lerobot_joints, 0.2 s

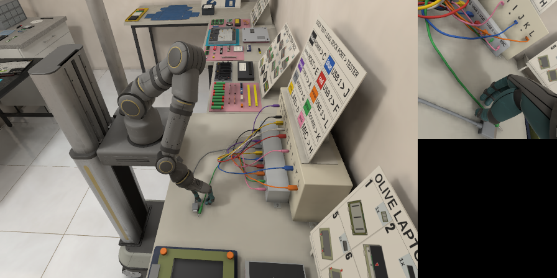R joints 8 46 -43 143 129 57 -154, 289 -198 13, -1 -5 -100, 99 -13 0, 15, tips 13 25 105, 20 53 105, 5 53 105. Torso joints 586. Base. Camera 389 -711 776, -9 74 -67, 100 8 -5
{"j1.pos": 8.0, "j2.pos": 45.7, "j3.pos": -43.1, "j4.pos": 143.4, "j5.pos": 128.9, "j6.pos": 56.9, "j7.pos": -154.4, "grip.pos": 19, "thumb_x.pos": 13.1, "thumb_y.pos": 25.1, "thumb_z.pos": 104.8, "index_x.pos": 19.9, "index_y.pos": 53.0, "index_z.pos": 105.4, "middle_x.pos": 5.0, "middle_y.pos": 52.8, "middle_z.pos": 105.2, "t1.pos": 585.8, "forward.pos": 0.0, "left.pos": 0.0, "turn_left.pos": 0.0}

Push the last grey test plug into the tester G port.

{"j1.pos": 8.0, "j2.pos": 46.0, "j3.pos": -43.0, "j4.pos": 143.3, "j5.pos": 129.1, "j6.pos": 56.9, "j7.pos": -154.5, "grip.pos": 6, "thumb_x.pos": 13.1, "thumb_y.pos": 31.1, "thumb_z.pos": 104.8, "index_x.pos": 19.9, "index_y.pos": 48.0, "index_z.pos": 105.4, "middle_x.pos": 4.9, "middle_y.pos": 47.8, "middle_z.pos": 105.2, "t1.pos": 585.5, "forward.pos": 0.0, "left.pos": 0.0, "turn_left.pos": 0.0}
